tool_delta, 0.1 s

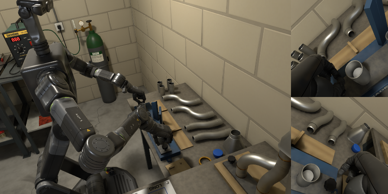R -13 785 802, 0 100 1, 99 0 14, 27, tips 14 18 124, 15 77 125, 7 44 72, -10 41 62, -22 39 56. L -144 811 1207, 1 100 -1, -98 1 -22, 0, tips 22 -53 115, 18 -58 122, 7 -45 63, -10 -43 56, -22 -42 51. Base. Camera 876, -7 53 84, 99 13 0

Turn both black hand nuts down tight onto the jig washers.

R501500500500500500499t500500500i500498500m500500502r500500501l501500501 L488500501499498499500t500478485i508540474m500500501r500500500l500500500 B500500500
